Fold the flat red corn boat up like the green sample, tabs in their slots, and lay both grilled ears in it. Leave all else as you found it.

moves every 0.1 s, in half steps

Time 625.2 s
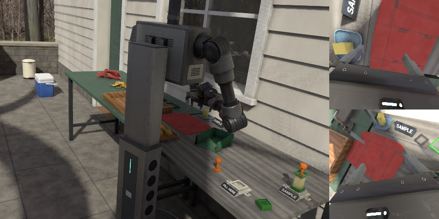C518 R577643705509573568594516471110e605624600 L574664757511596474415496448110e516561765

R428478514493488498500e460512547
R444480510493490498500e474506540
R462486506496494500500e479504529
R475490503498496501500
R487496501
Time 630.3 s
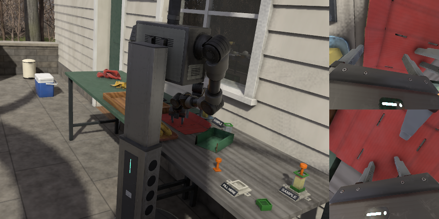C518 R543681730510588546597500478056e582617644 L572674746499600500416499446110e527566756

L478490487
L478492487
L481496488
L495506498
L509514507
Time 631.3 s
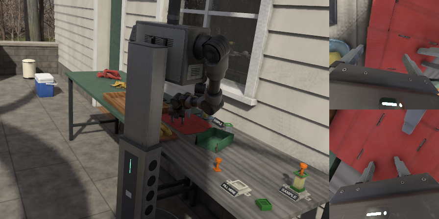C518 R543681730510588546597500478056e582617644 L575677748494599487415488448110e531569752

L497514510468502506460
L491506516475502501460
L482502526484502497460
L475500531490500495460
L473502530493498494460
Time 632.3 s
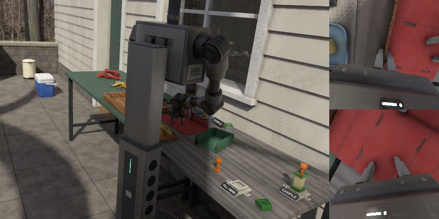C518 R543681730510588546598500478056e582617644 L568680756512597477415498447003e516573760

L498508501503498492500
hold
hold
Re507496508
Re517484523
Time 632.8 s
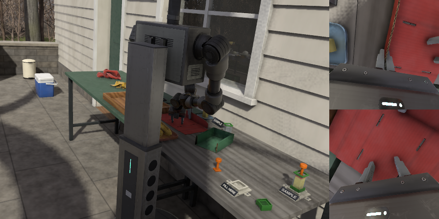C518 R543681730510588546597500478056e583616644 L568680756513597478415500447002e512574762

Re524472536
Re524464542
Re521462545
Re518458547
Re512456549
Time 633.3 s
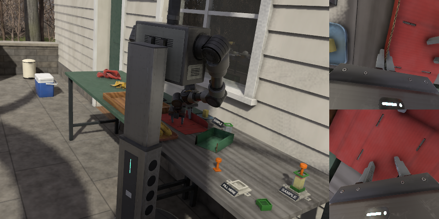C518 R543681730511588546597500477056e588608654 L568680756513597478415500447002e512574762

Re508452548
R509506496500504504460e517462534 L501504504
R518482485499514515460e539486500
R532462473498524524460e559508469 L504502500
R549450471496528529460e567516451 L508498493
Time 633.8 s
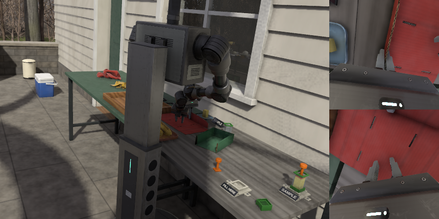C518 R546678728507589545595509469032e596602658 L569680756513597478415499447002e513573762

R571458467494528528468e567516445 L514496482
R588468462488528526500e568514442 L520496473
R598474461488530524500e565508446 L520498469
R602476459486530525500e562500449 L520502469
R602476459486530525500e564490454 L516504475
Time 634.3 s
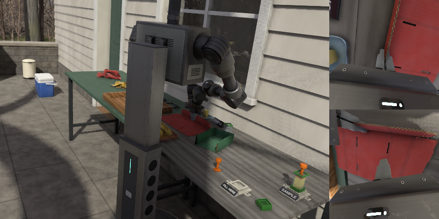C518 R568669718496593537580525445000e612604645 L573680750513597478415500447002e515574760

R603476461486530525500e570478459 L508506486
R602478470487528522500e566472466 L501506497
R599484486486526520500
R595498503486526518500
R587516521488524513500
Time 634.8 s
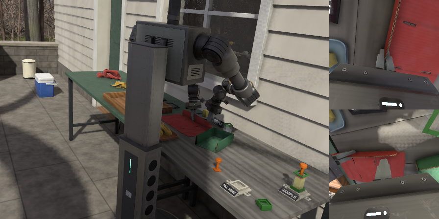C518 R595665713485595527556530423000e627598637 L574680748513597478415500447002e516575759

R556534524491518510500
R510548515498508505500
R463548499506502504500
R433530482514500508500
R421512483521500511500
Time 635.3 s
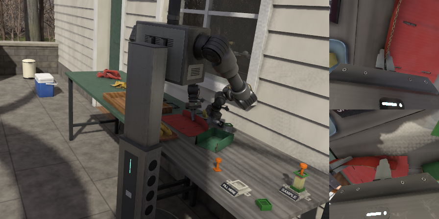C518 R592674714480593531549537421000e624602635 L574680748513597478415500447002e516574759

R418504499528500517500
R420506522531500520500
R432506541534500521500
R445504557533500520500
R463502572530500518500
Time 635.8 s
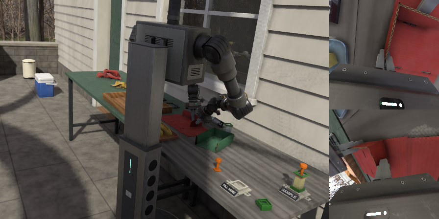C518 R576675720468579552542561433000e617613624 L574680748514597478415500447002e516574760

R480502576522500513500
R498500569514500508500
R506500551
R508500527
R501500508
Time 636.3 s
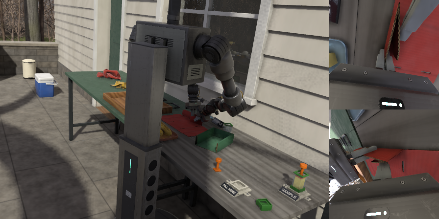C518 R574676735463571560538571440000e611612633 L574680748513597478415500447002e516574760

hold
hold
R507482474497500499500
R513464448495500498500
R519456431495500498500
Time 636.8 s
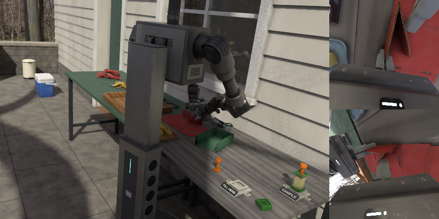C518 R576671728464572559538569439000e614613628 L574680748513597478415500447002e516574759

R518458429495500498500
R520460428494500496500e546488446
R522462423489500493500e548482452
R528466417486498492500
R534470414484498491500 L500502500497500499500
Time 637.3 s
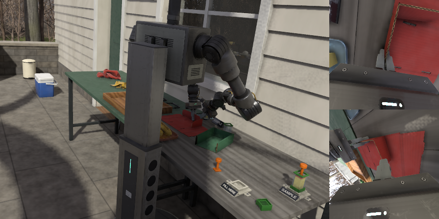C518 R581661709467578553542562434000e625610614 L574680748514597478415500447002e516574760

R538472409483500489500 L500482500489500493500
R537474411483500489500 L499458503481500488500
R530492422484500491500 L498442505477500483500
R522512440487500494500 L497444503474500482500e452476531
R511530466 L495446504474500482500
